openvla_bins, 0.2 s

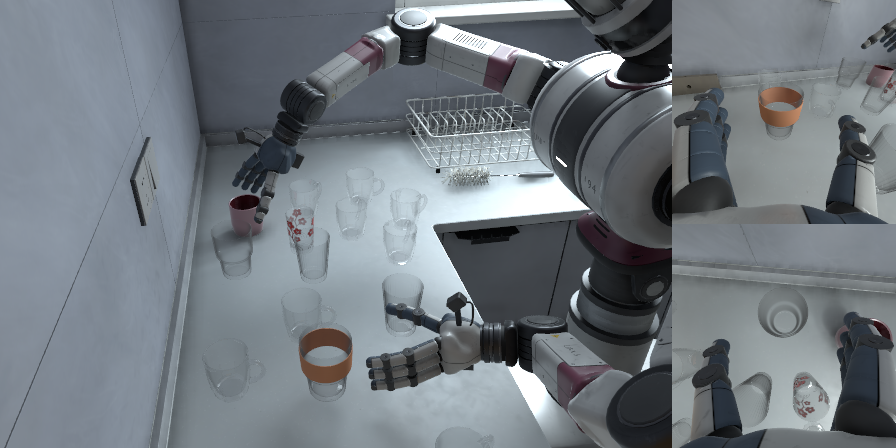R -178 -54 1189, -48 82 31, -31 -49 81, 126, tips 0 -75 145, 23 74 147, 0 74 147, -23 74 147. L 82 185 888, -95 3 30, 24 -51 82, 126, tips 0 76 145, 23 -74 147, 0 -74 147, -23 -74 147. Camera 764, -2 -85 -53

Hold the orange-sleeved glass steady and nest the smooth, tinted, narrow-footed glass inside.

124 133 130 129 129 128 255 128 128 128 128 128 128 128 128 128 128 128 128 123 131 133 129 125 123 255 128 128 128 128 128 128 128 128 128 128 128 128
